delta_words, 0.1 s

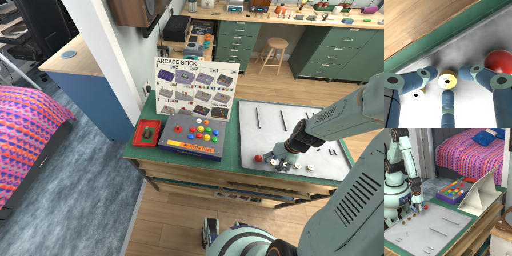R 377 650 254, 0 100 1, -37 0 93, 34, tips 0 -25 147, 22 12 146, -22 13 146. Base. Camera 673, 0 83 56, 100 0 0

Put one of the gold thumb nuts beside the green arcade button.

R down 3 tipaway 0 close 9t500505500i496498500m503498501
